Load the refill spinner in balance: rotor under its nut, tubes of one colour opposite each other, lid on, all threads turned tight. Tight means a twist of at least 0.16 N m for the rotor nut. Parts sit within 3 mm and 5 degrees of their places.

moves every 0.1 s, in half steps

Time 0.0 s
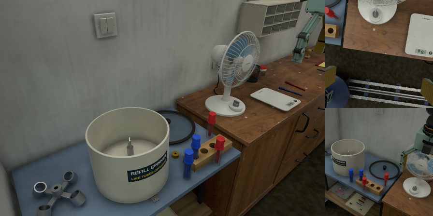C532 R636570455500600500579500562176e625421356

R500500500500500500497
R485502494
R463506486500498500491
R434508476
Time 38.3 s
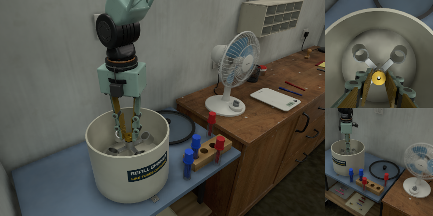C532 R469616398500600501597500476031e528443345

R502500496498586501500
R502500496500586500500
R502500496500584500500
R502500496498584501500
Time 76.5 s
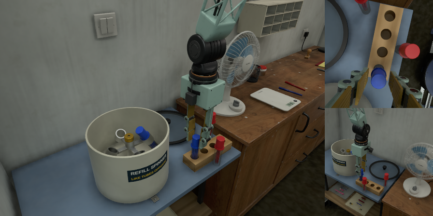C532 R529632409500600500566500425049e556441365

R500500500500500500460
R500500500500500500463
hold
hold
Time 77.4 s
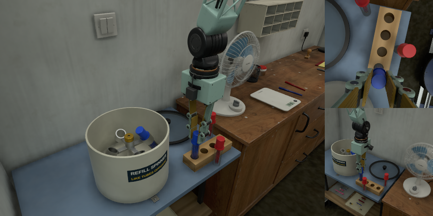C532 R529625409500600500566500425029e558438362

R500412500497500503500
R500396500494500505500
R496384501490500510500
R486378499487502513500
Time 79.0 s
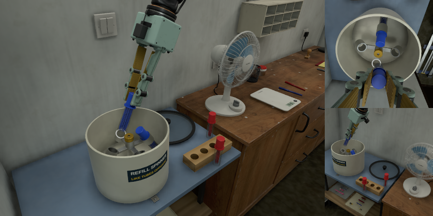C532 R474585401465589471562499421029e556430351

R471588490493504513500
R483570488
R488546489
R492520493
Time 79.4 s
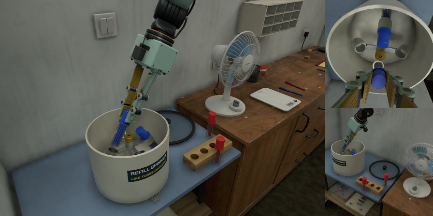C532 R470597399460586469561500421029e551438358

R497506497
hold
hold
R497510500
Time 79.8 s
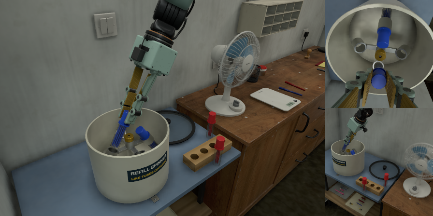C532 R470598398460587470561500420029e550438358

R493516498
R491522495
R488522492
R486532489501500502500
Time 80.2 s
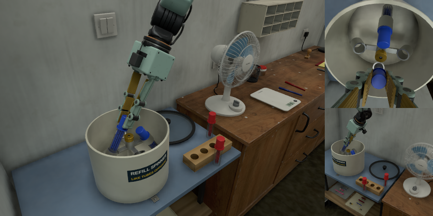C532 R468602397460587470561500421029e548440359

R482542487
R479546484
R477544485
R479544484
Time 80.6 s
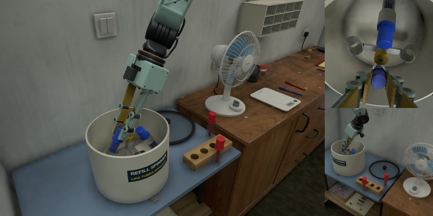C532 R463612394461587469561500421029e542445361

R480544485
R483536488
R487528490
R493514495
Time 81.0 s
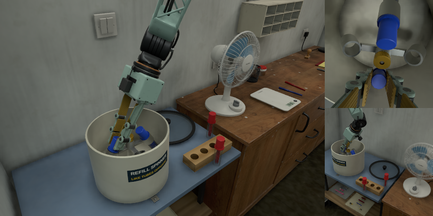C532 R460619391460587470561500421029e537450363

hold
R500500500
hold
hold
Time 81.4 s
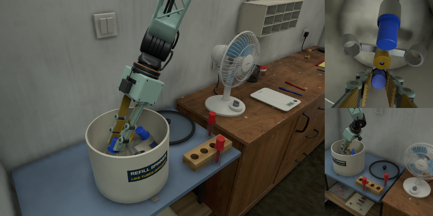C532 R460620391460587470561500421029e537450363

hold
R500500500500500500516
hold
hold
hold
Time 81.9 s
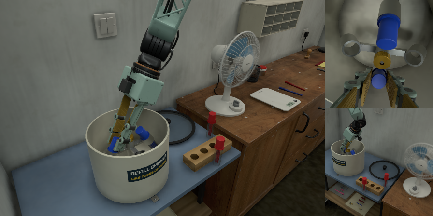C532 R460620391460587470561500421040e537450363

hold
hold
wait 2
R509480505
R518456513500498500503
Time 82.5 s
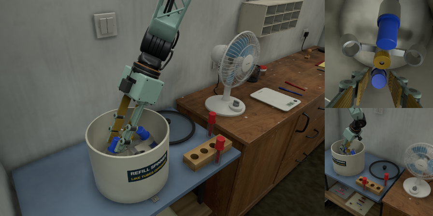C532 R460619391460587470561500421046e538450363

R525428518503494500500
R529420523508486501500
R550428534518470501500
R577446551526456500500
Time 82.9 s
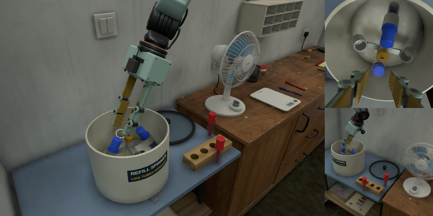C532 R468603396462588472569507428049e547440358

R596468564528450500500
R605484569527450499500
R608496570525452496500
R609500571523452494500
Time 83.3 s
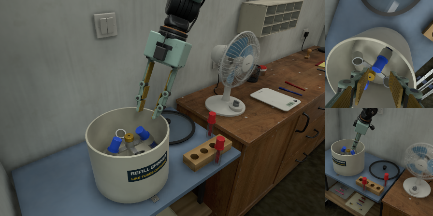C532 R486598409469592477587519455049e558435359

R609500571522452495500
R609500571523452494500
R609502571522452492500
R609502569521452491500
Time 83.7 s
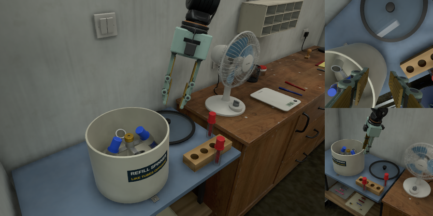C532 R511598425477596484597522495049e568434364

R611504570520452489500
R609508571520452489500
R607512573520448489500
R608518570518446488500
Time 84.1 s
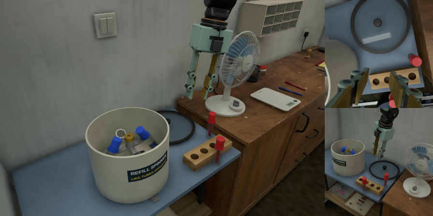C532 R534599440486598490593517533049e577435368

R602534566519442485500
R592552560519440482500
R557576539516450485500
R520586515511464488500
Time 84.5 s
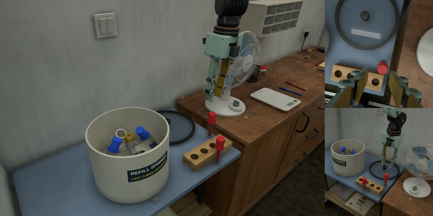C532 R552609452495600496573506568049e581440376

R501574502508480491500
R499550498507492492500
R500524497505498496500
hold
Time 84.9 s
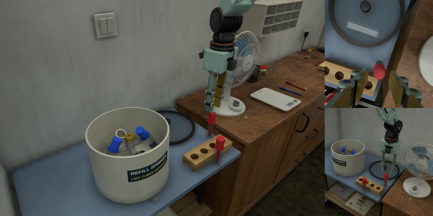C532 R552621452500600499567501575049e577446380

hold
hold
R500518500
R501536502
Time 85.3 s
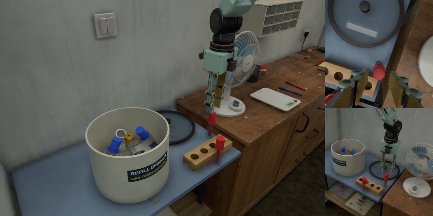C532 R552621452500600500567500575049e576446380

R501548502
R502548499
R502540499
R500532500
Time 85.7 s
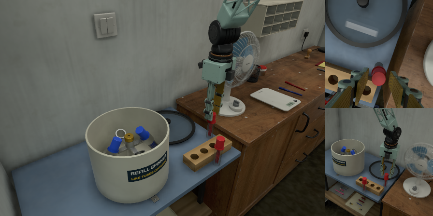C532 R552631452500600500567500575049e575452385

R500518500
hold
hold
R502498499500500500460
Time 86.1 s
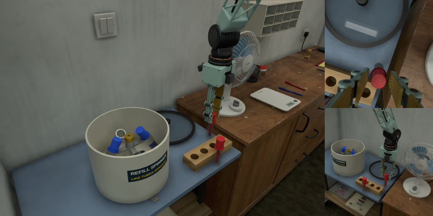C532 R552633452500600500567500575049e575453386

R500500500500500500460
R500500500500500500460
R500500500500500500460
hold
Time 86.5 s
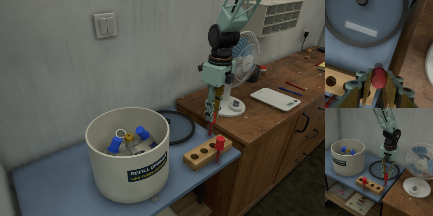C532 R552633452500600500567500575029e575453386

hold
hold
hold
R500474500
R500444500499500498500
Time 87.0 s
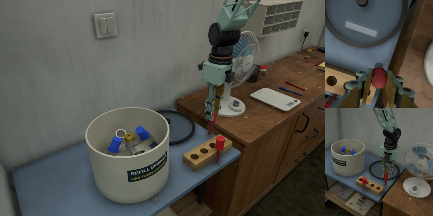C532 R552630452500600500567500575029e575452386

R499408498495502497500
R496390498492504493500
R491376495488504492500
R481372489487504490500
